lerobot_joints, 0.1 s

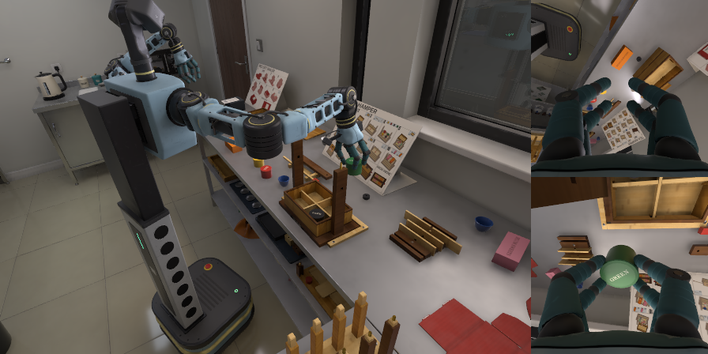R joints 102 97 -100 96 78 -85 -69, 402 -582 237, 12 -19 -97, 36 92 -13, 35, tips 18 -25 130, 19 26 131, -19 26 131, -19 -27 130. L joints 90 79 -58 118 -75 100 61, 412 296 400, 23 -18 -96, 93 32 16, 22, tips 19 19 131, 19 -19 131, -19 -19 131, -19 19 131. Torso joints 781. Base. Camera -385 -992 753, 57 61 -54, 69 -72 -9
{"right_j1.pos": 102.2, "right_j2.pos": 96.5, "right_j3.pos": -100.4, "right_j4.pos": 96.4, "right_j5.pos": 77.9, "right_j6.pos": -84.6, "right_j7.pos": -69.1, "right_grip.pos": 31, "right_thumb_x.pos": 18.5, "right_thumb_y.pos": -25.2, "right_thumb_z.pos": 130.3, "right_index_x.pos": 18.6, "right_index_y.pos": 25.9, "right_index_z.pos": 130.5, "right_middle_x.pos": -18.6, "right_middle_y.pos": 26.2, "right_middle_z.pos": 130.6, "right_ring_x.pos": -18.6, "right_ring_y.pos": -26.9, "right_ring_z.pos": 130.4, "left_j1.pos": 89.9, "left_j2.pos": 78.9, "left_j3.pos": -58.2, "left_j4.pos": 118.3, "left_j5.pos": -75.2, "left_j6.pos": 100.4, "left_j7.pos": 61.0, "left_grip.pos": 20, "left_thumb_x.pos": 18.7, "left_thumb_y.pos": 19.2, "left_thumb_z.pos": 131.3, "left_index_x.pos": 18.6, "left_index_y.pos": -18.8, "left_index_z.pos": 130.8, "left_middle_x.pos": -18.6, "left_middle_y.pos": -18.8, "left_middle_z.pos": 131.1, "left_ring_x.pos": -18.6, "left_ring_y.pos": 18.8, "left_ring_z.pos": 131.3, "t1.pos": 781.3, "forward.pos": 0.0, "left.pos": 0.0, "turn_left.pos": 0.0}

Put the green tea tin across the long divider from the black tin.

{"right_j1.pos": 103.7, "right_j2.pos": 107.1, "right_j3.pos": -106.3, "right_j4.pos": 110.7, "right_j5.pos": 74.9, "right_j6.pos": -82.1, "right_j7.pos": -66.1, "right_grip.pos": 18, "right_thumb_x.pos": 17.8, "right_thumb_y.pos": -12.9, "right_thumb_z.pos": 127.2, "right_index_x.pos": 20.6, "right_index_y.pos": 4.9, "right_index_z.pos": 122.6, "right_middle_x.pos": -16.6, "right_middle_y.pos": 4.8, "right_middle_z.pos": 123.7, "right_ring_x.pos": -16.6, "right_ring_y.pos": -4.9, "right_ring_z.pos": 122.4, "left_j1.pos": 89.7, "left_j2.pos": 78.9, "left_j3.pos": -58.4, "left_j4.pos": 118.3, "left_j5.pos": -75.4, "left_j6.pos": 100.2, "left_j7.pos": 60.9, "left_grip.pos": 20, "left_thumb_x.pos": 18.7, "left_thumb_y.pos": 19.1, "left_thumb_z.pos": 131.3, "left_index_x.pos": 18.6, "left_index_y.pos": -18.8, "left_index_z.pos": 130.7, "left_middle_x.pos": -18.6, "left_middle_y.pos": -18.8, "left_middle_z.pos": 131.2, "left_ring_x.pos": -18.6, "left_ring_y.pos": 19.6, "left_ring_z.pos": 131.3, "t1.pos": 782.4, "forward.pos": -0.1, "left.pos": -0.1, "turn_left.pos": 0.0}
